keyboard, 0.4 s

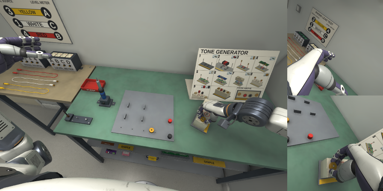R 292 518 291, 0 100 -1, -45 1 89, 16, tips 15 31 124, 23 62 125, 6 62 125, -10 43 56, -22 42 51. L -335 199 373, 67 33 67, 69 6 -72, 96, tips 15 12 123, 21 -106 124, 4 -106 125, -13 -107 122, -28 -104 102. Base. Camera 1447, 0 76 65, 100 0 0

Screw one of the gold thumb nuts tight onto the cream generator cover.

R> d1 r1 w1 e40 x15
